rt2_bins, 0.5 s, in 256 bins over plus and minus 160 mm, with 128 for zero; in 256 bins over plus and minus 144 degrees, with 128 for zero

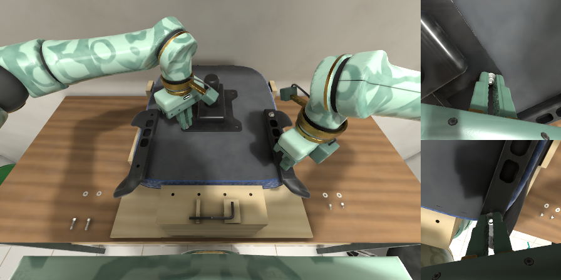R 320 -177 1036, 0 0 -100, 54 -84 0, 8. L 455 70 1019, 0 0 -100, -69 72 0, 9. Base. Head 0 54. Camera 131 0 1388, 58 0 -81, 0 -100 0

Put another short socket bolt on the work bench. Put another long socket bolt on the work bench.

0 128 128 130 128 128 181 255 128 128 130 128 128 181 255 128 128 128 128 128
